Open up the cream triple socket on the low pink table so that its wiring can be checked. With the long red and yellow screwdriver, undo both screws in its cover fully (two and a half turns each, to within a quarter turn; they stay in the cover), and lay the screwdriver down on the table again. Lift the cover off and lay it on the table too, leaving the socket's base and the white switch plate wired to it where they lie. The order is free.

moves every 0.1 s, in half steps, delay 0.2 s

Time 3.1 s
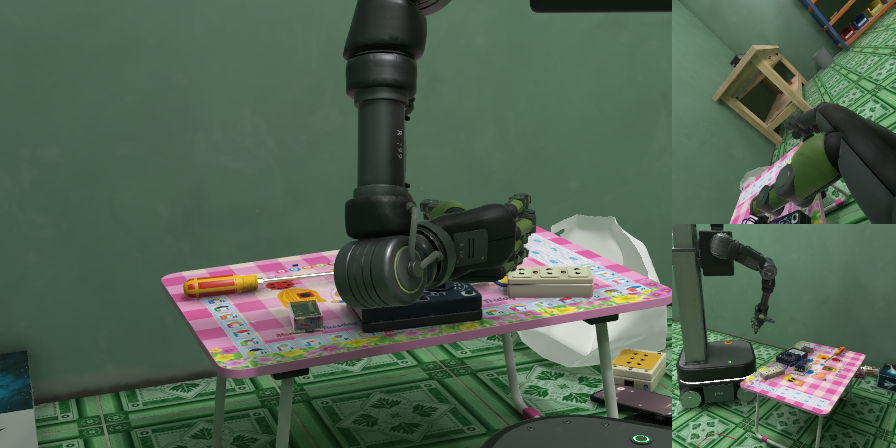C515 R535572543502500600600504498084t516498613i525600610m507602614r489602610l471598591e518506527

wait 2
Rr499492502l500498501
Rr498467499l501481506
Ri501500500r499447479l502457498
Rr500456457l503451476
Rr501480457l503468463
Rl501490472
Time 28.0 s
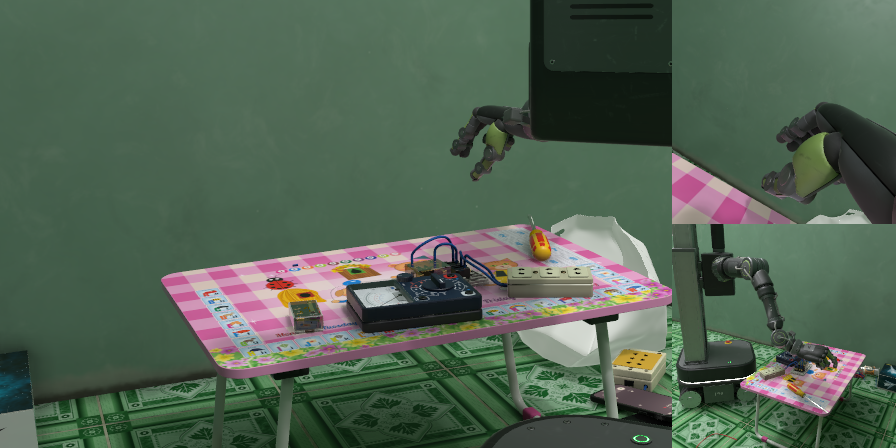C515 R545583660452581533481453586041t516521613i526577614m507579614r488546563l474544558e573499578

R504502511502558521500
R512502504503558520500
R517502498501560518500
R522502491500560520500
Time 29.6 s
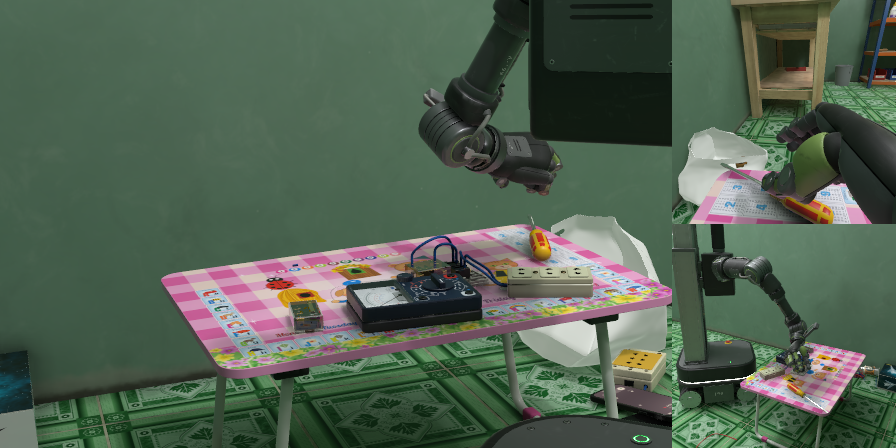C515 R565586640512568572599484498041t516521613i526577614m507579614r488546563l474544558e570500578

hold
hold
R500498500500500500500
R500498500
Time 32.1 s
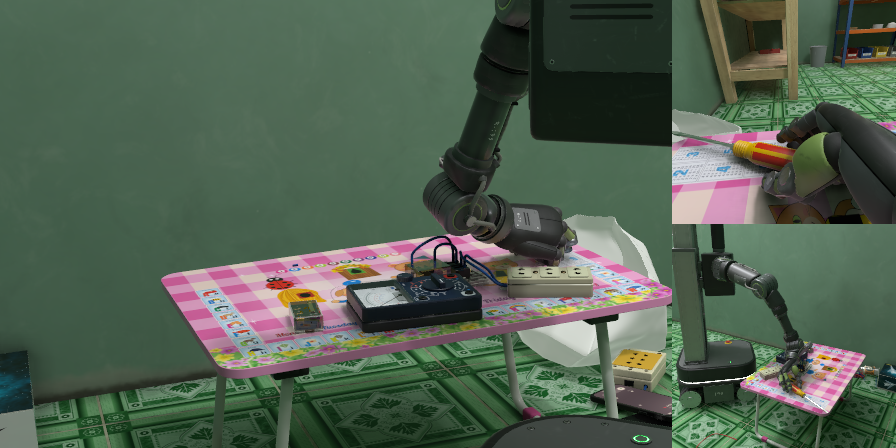C515 R568610635514568572599488491040t517521613i526577614m507579614r488546563l474544558e558518575

hold
hold
hold
hold
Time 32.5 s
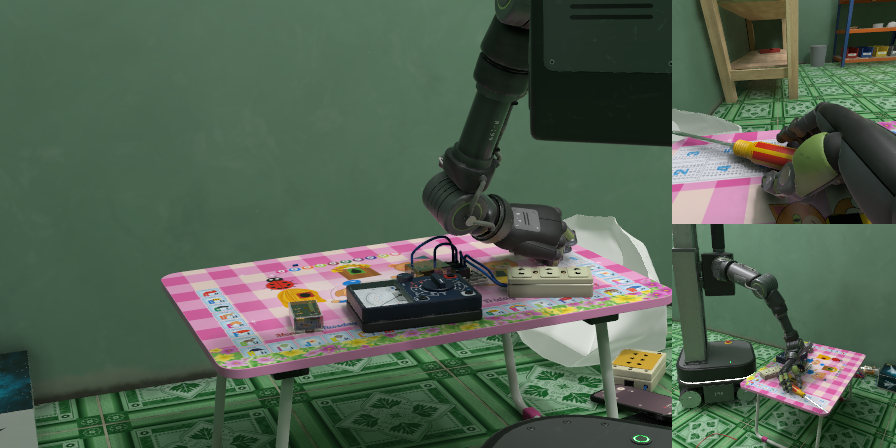C515 R568610635514568572599488491040t516521613i526577614m507579614r488546563l474544558e558517575

hold
R501498498
R501496498
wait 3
Rt500506500i500494500m500495500
R500498500502502501500
Ri500495500m500495500
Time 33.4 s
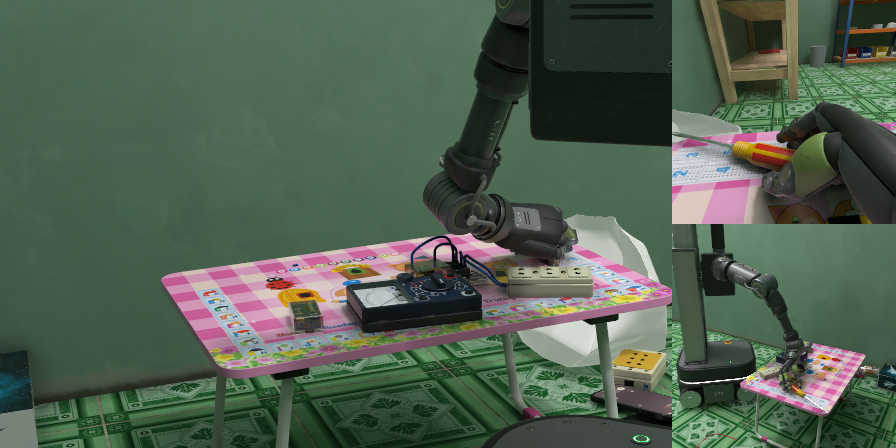C515 R568610635514568572599488491038t516523613i526576614m507578614r488546563l474544558e559517575

Rt500505500i500495500m500495500
Rt500504500i500495499m500495500
Rt500505500i500495500m500495500
Rt500503500i500501500m500495500
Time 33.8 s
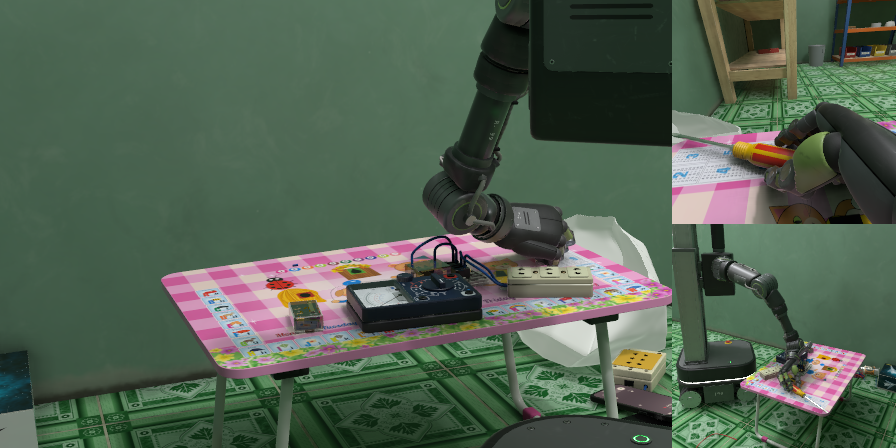C515 R568610635515568572599489490024t516529613i526568613m507571614r488546563l474544558e559517575

Ri500504501m500499500
Rt502516495i499496500m500494498r500500499l500500499
Rt504530487i498488498m499487495r500500498l501500498
Rt505537480i498483496m499481492
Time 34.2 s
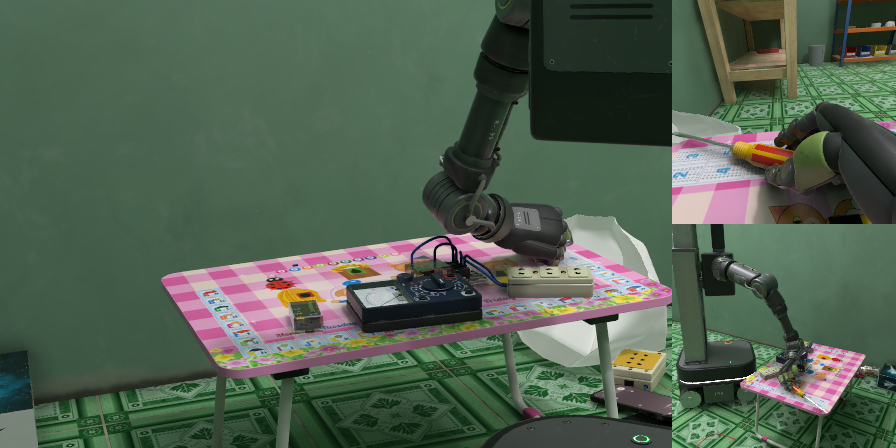C515 R568610635515568572599489491022t516531614i526569614m507570615r488546563l474544558e559517575

Rt505535481m499480491r500500498l501500498
Rt506536480i498482495m499478490r500500498l500500498
Rr500500498l500500498
Rr500500498l500500498
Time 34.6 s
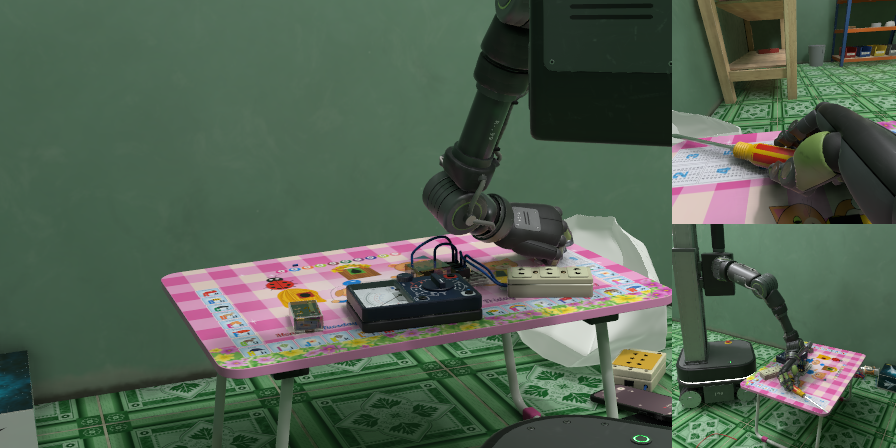C515 R568610635515568572599489491019t515534613i525568614m505570615r488547561l475544555e559517575

Rt508535481l501499499
hold
hold
Rt506536481m502479491
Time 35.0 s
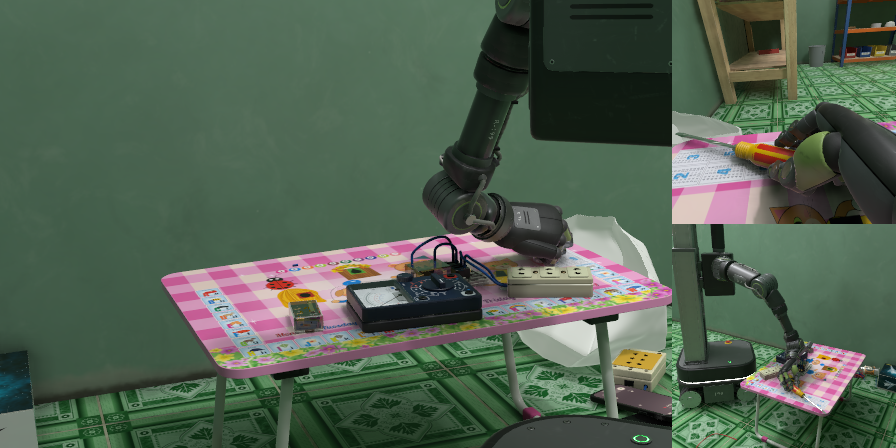C515 R568609635515567572599488491018t516534613i525568613m503568614r488546559l475543554e559517575

hold
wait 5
R498498499
R498492499e501490498
R501480498e500478500
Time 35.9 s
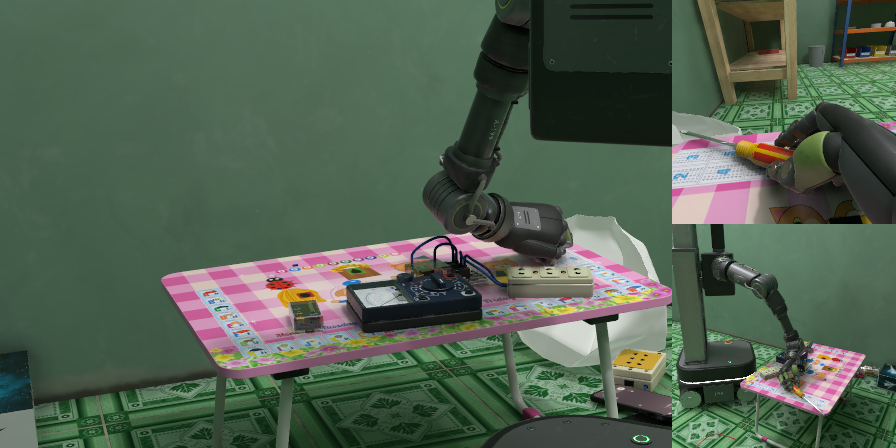C515 R568609635515567572599488490018t517533613i524568613m503568614r488546559l476543554e559517575

R501464498e502466501
R498454499e504454501
R500446500e506450502
R500448500e504450501
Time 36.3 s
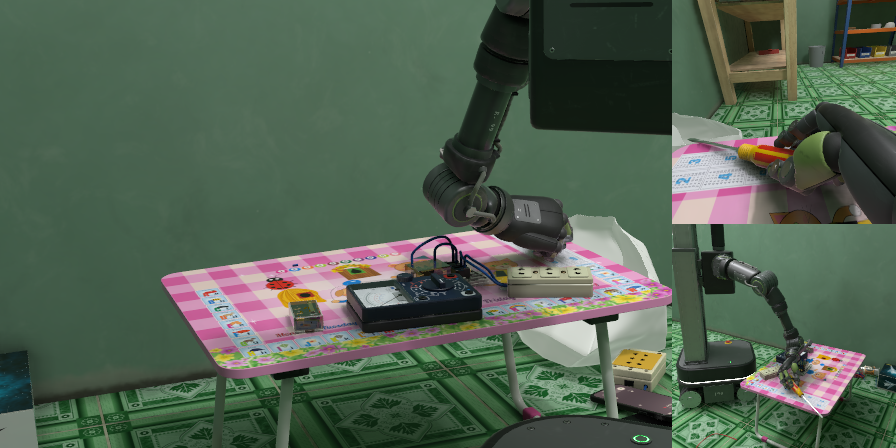C515 R568605635515568572599489491017t517534613i525566613m502568614r488546559l476543554e559511576

R500454500e503456500
R500456500e498458499
R501454498e500456500
R500456497e500456500
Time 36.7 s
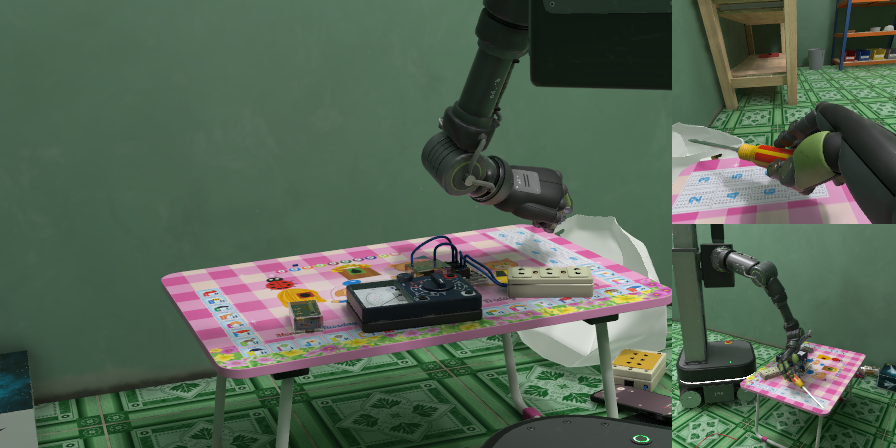C515 R568595635515568572599489491017t517534613i525566613m502568614r488546559l476543554e560501576

R500462497e500464500
R500466500e498468499
R500464500e501466498
R500458500e501458498
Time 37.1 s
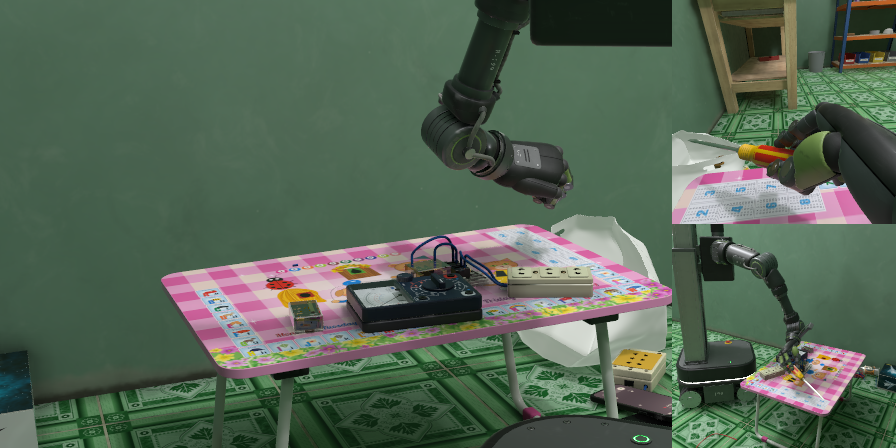C515 R568587635515568572599489491017t517534613i525566613m502568614r488546559l476543554e559493576

R501456498e500458500
R498458499e500460500
R500464497e500466500
R500468500e500468497
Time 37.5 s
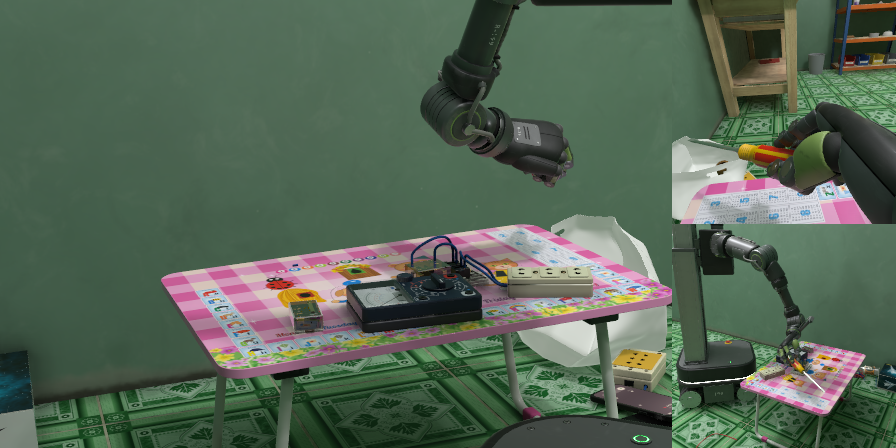C515 R568579635515568572599489491017t517534613i525566613m502568614r488546559l476543554e559485576

R501462498e501464498
R498454499e498458499
R500450497e500452500
R500454500e500456500
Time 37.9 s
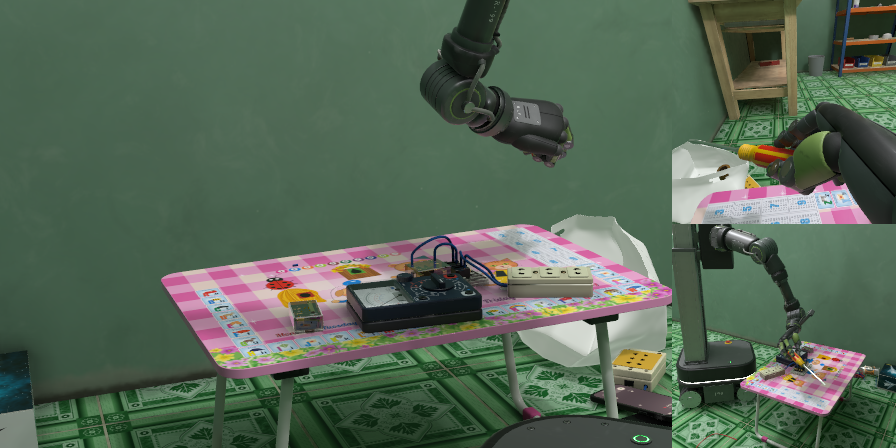C515 R568572635515568572599489491017t517534613i525566613m502568614r488546559l476543554e560478576

R501458498e500460500
R501464498e498464499
R500470497e497470498
R498478499e495480496
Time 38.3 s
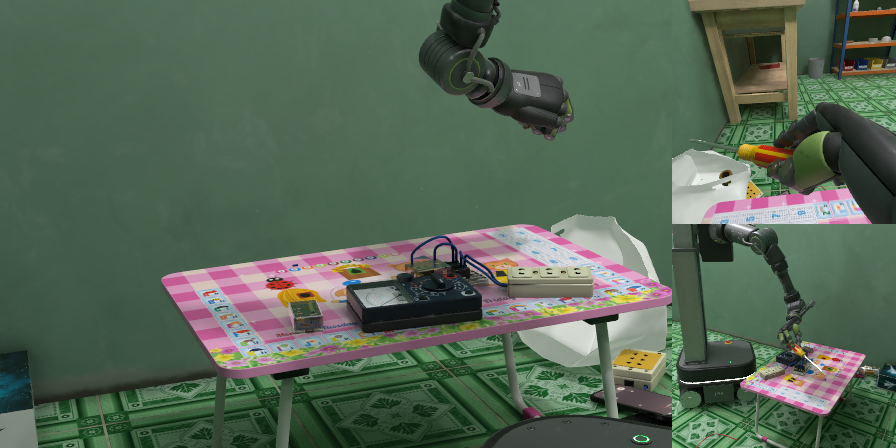C515 R568563635515568572599489491017t517534613i525566613m502568614r488546559l476543554e559470576

hold
hold
hold
hold
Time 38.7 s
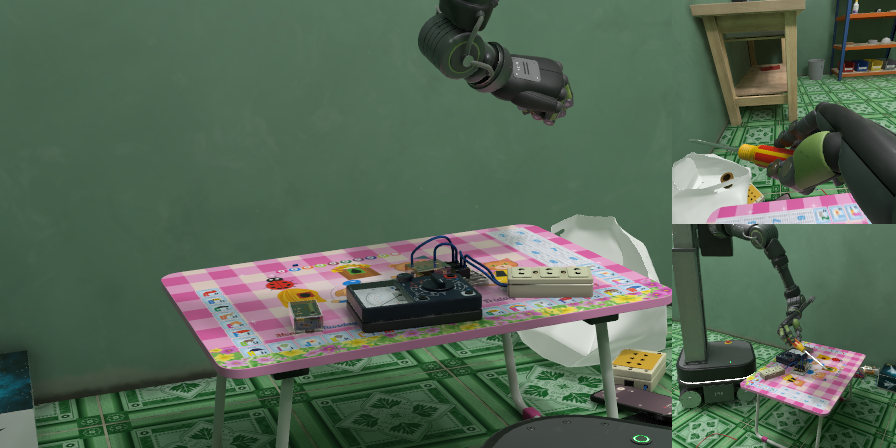C515 R568560635515568572599489491017t517534613i525566613m502568614r488546559l476543554e558467575

R496492495494492495500
R491486488484482488500
R486480482476470479500
R481476478469464475500
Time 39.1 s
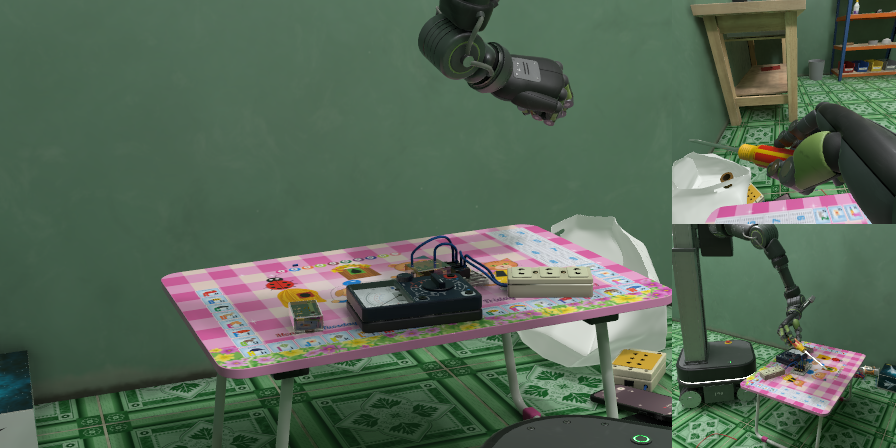C515 R568559634514570570599486495017t517534613i525566613m502568614r488546559l476543554e559465576

R478476476464460471500
R477476473464460471500
R480476470465458469500
R481478468465458469500
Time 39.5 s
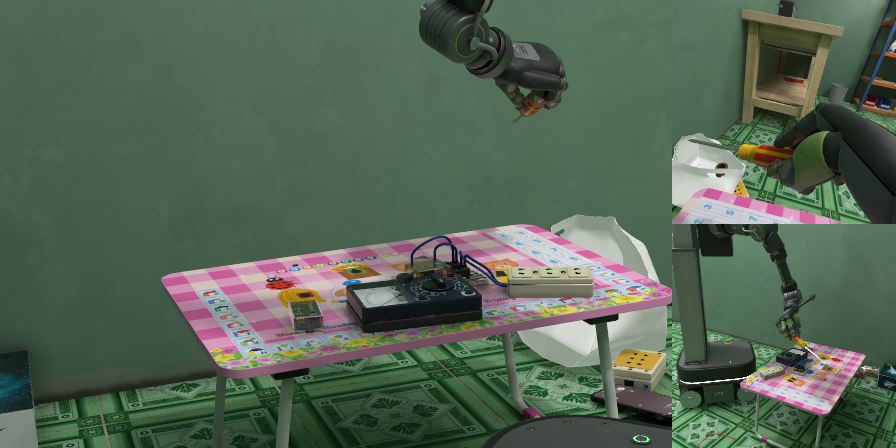C515 R564555630511582556593471524017t517534613i525566613m502568614r488546559l476543554e561457577

R482480467465458469500
R483480465465458469500
R486480462467460468500
R489480462467460468500
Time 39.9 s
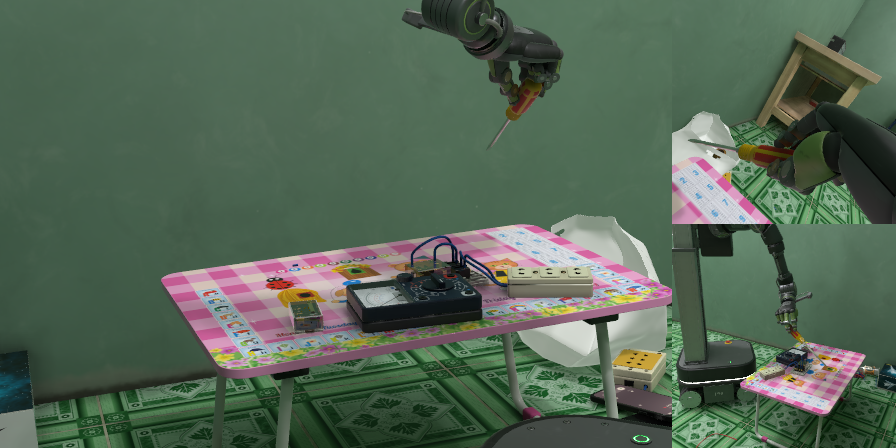C515 R560552623515591538573464558017t517534613i525566613m502568614r488546559l476543554e562449577

R490480460467460468500
R491480458465460469500
R493480455467460468500
R496480455467460468500
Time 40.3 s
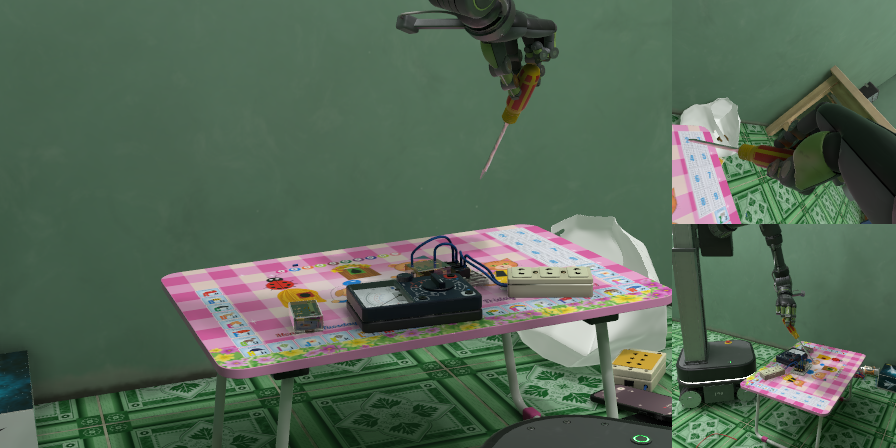C515 R558548615528594522544468584017t517534613i525566613m502568614r488546559l476543554e561440576

R500478453467458468500
R503478452467458468500
R506482452468460466500
R506492455471462469500
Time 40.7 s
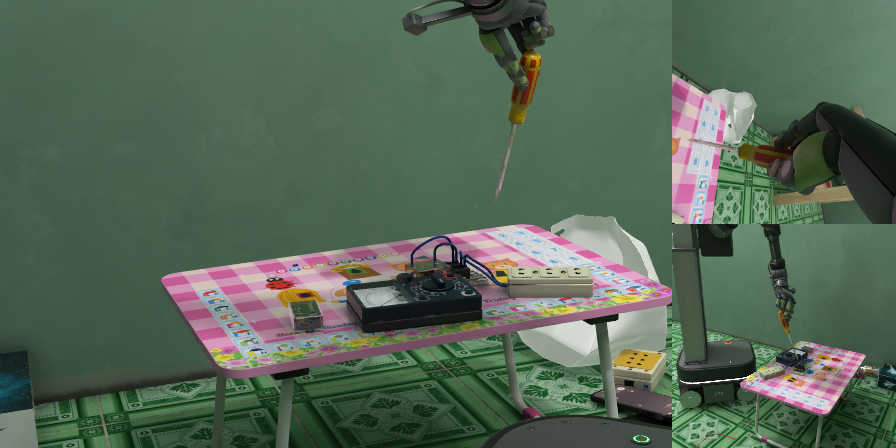C515 R558544605544589510511484598017t517534613i525566613m502568614r488546559l476543554e559432572

R505522466478472476500
R503552480486484485500
R500560490e484556518
R498546496498498499500
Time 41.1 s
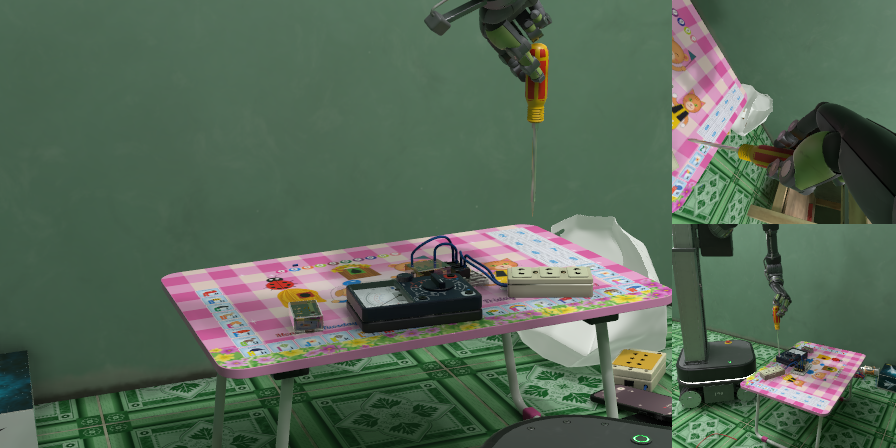C515 R559546597559581506486502599017t517534613i525566613m502568614r488546559l476543554e555433571

R498524499
hold
hold
hold
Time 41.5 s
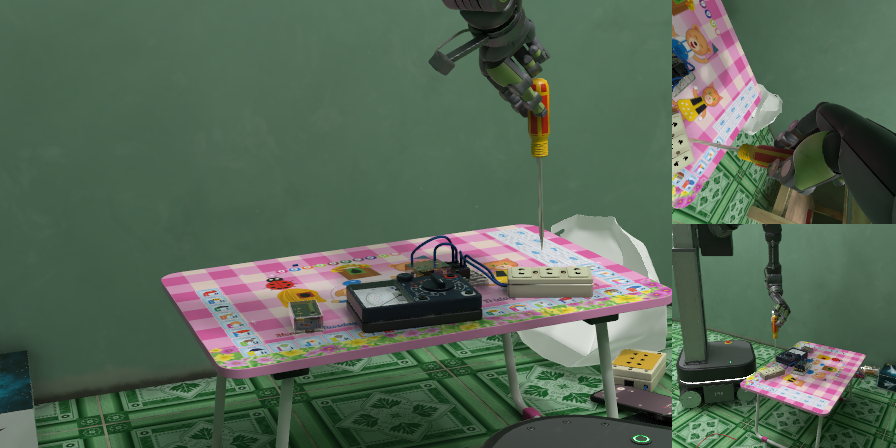C515 R559554597560580506485504599017t517534613i525566613m502568614r488546559l476543554e553440573

R502498497499484502500
R502498494499464502500
R503498492499442502500
R502502491496428502500e504498501
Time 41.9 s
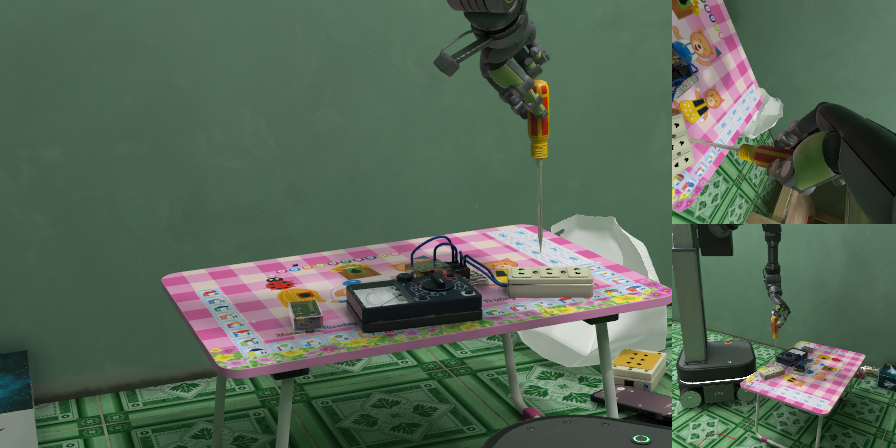C515 R559554596558580512474504596017t517534613i525566613m502568614r488546559l476543554e553439573

R503508490494420501500
R503516490494420501500
R502518491497432500500
R499516494497450500500
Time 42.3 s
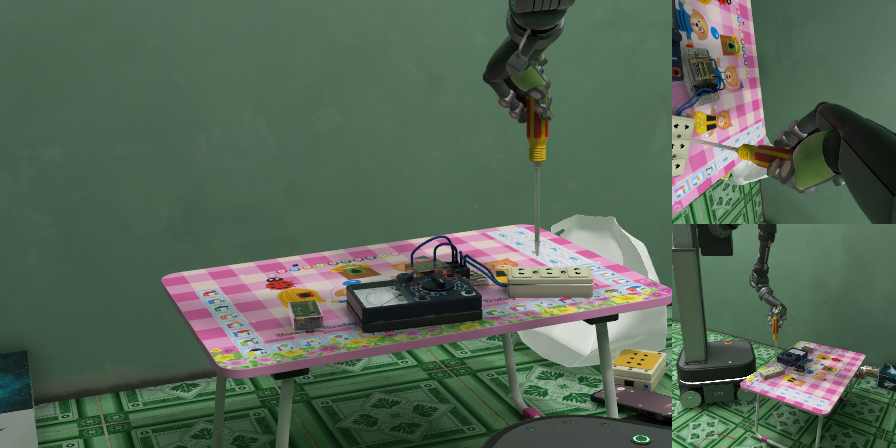C515 R559556595544581538428507569017t517534613i525566613m502568614r488546559l476543554e553440573

R498510499500474500500
R498502499500490500500
hold
hold
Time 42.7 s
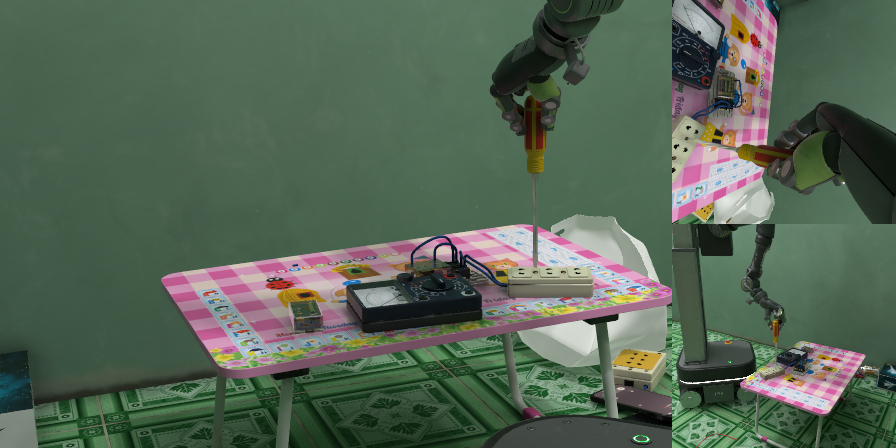C515 R559558595534582546414507551017t517534613i525566613m502568614r488546559l476543554e553443574

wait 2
R500500500500502500500
R500502500
R500502500
R500502500
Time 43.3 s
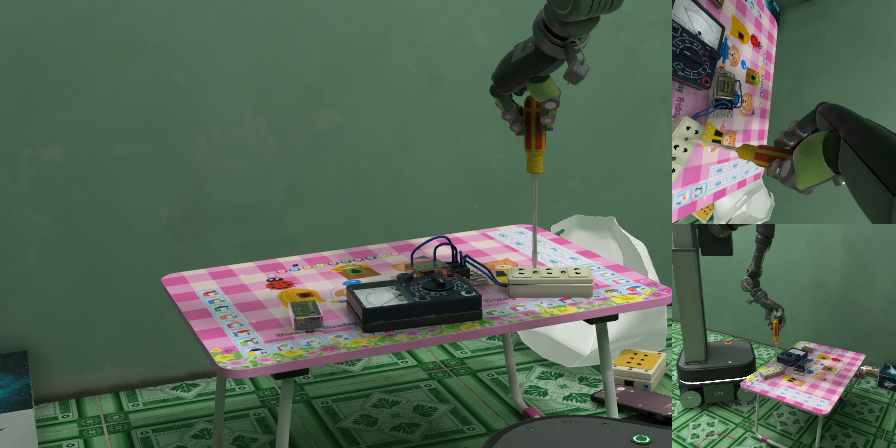C515 R559559595535582546415507552017t517534613i525566613m502568614r488546559l476543554e553443574

R498504499
R498504499
R501504498
R501502498
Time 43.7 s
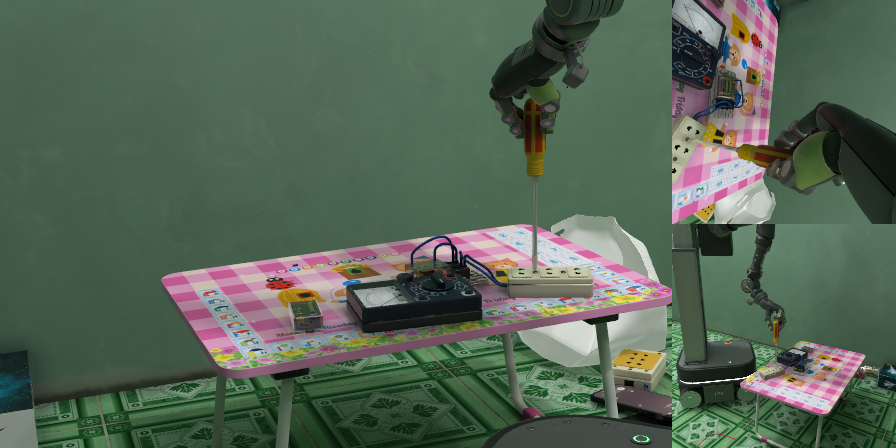C515 R559560595535582546415507552017t517534613i525566613m502568614r488546559l476543554e553444574

R498498499
R498498499
hold
R501498498
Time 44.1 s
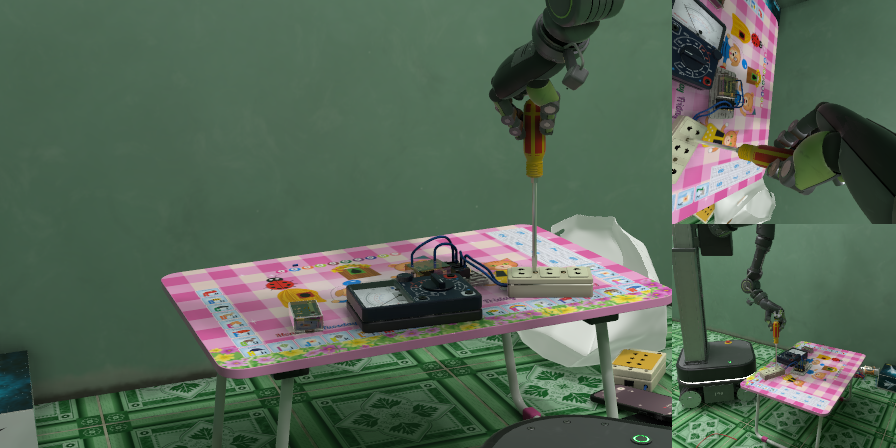C515 R559560595535582546415507552017t517534613i525566613m502568614r488546559l476543554e553444574

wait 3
R501500498
hold
hold
R498500499
hold
hold
R500496500
R500492500
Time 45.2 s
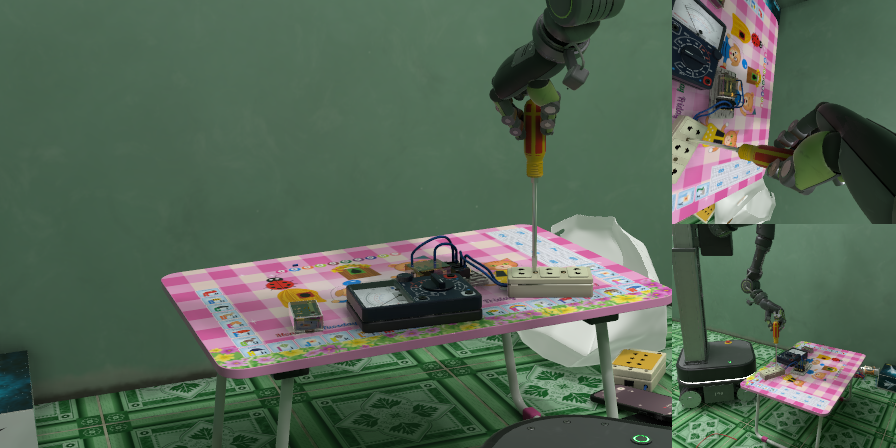C515 R559560595535582546415507552017t517534613i525566613m502568614r488546559l476543554e553444574

R501494498
R501496496
R502500497
hold
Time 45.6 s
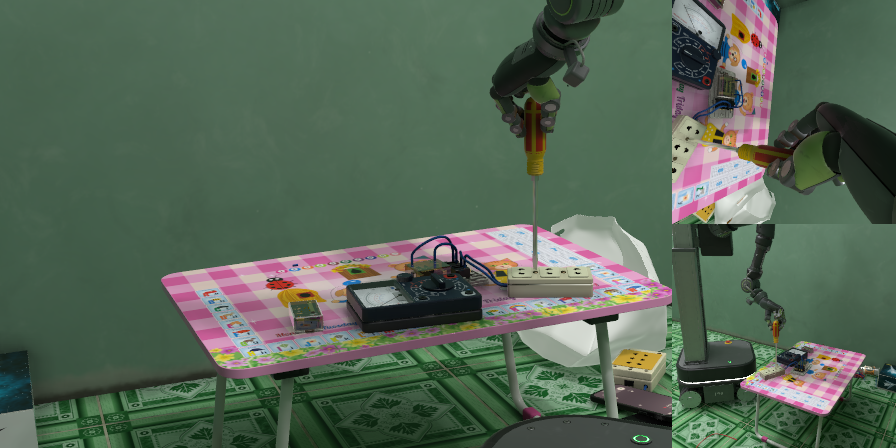C515 R559559595535582546415507552017t517534613i525566613m502568614r488546559l476543554e553443574

R500502500
R498502499
R498502499
hold
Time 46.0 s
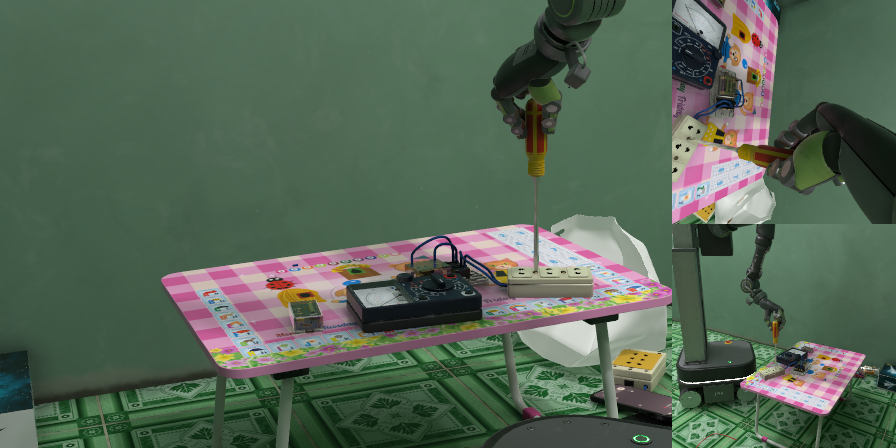C515 R560560595535582546415507552017t517534613i525566613m502568614r488546559l476543554e553444574

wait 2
R506502495503498502500
R511504488505494506500
R511504488504488505500
R506502495502482501500
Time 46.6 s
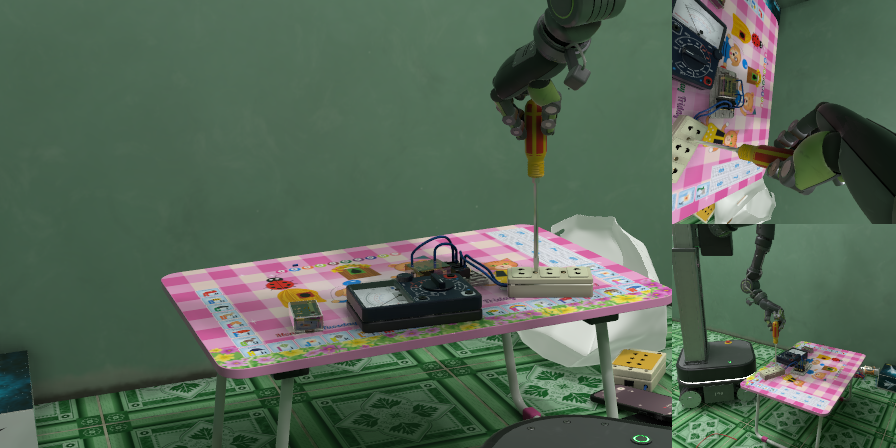C515 R560560595533582547414506551017t517534613i525566613m502568614r488546559l476543554e554446575

R498502503498482496500
R490502510495486494500
R485502514493502492500
R486502512493518492500
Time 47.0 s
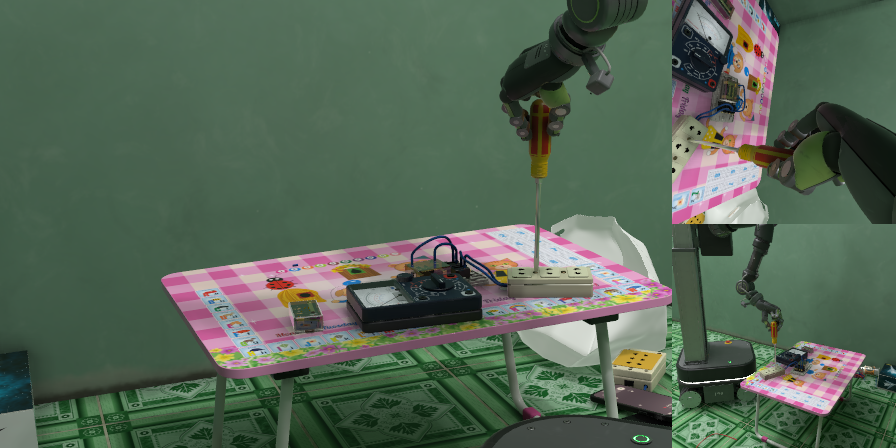C515 R560560594528581551409505541017t516534613i525566613m502568614r488546559l476543554e553446575

R495502504497526498500
R505502494503524502500
R514500488507506508500
R515502486507488508500
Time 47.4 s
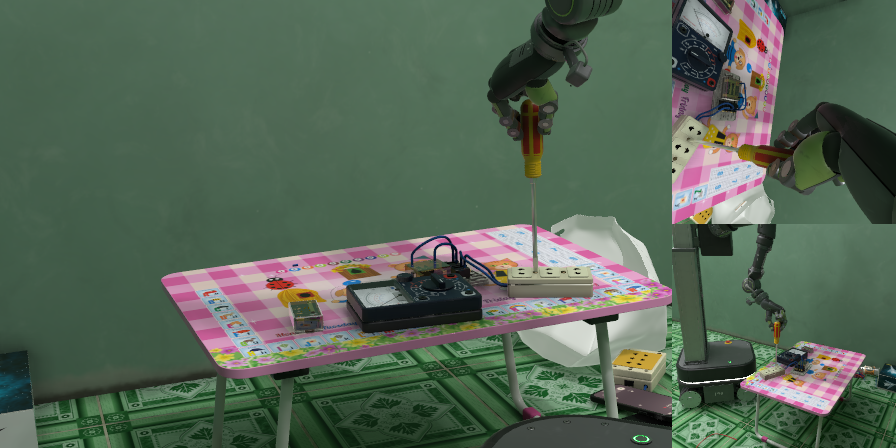C515 R559560596535582545414509551017t516534613i525566613m502568614r488546559l476543554e552444574

R508500493502476501500
R498500503498474496500
R494500505496482495500
hold
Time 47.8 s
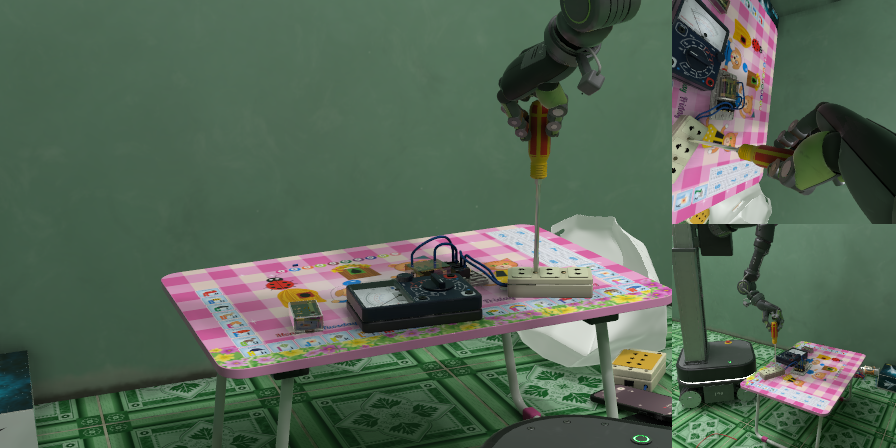C515 R560560594529582550410505543017t517534613i525566613m502568614r488546559l476543554e552446574

hold
R500500500
hold
R500502500
R500508500
R500512500
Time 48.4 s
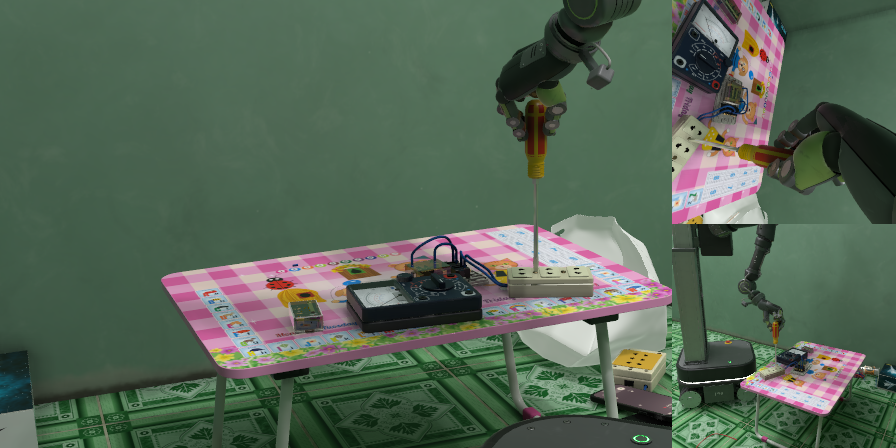C515 R560560595528582551408507538017t517534613i525566613m502568614r488546559l476543554e551446574

R500514500
R500516500
hold
hold
